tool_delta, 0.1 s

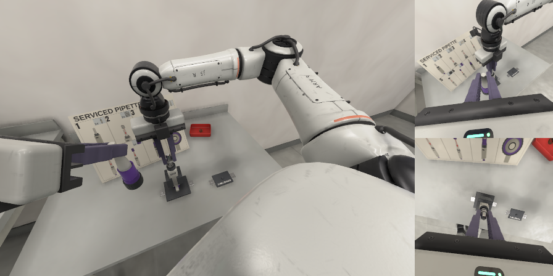R -129 358 306, 0 100 0, 90 0 44, 20. L -186 199 194, 11 65 76, 99 0 -15, 17. Base. Head -43 41. Camera 551, 0 66 75, 100 0 0

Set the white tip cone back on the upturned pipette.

R500500501500500500518 L500500500500500500483 B500500500 E501500
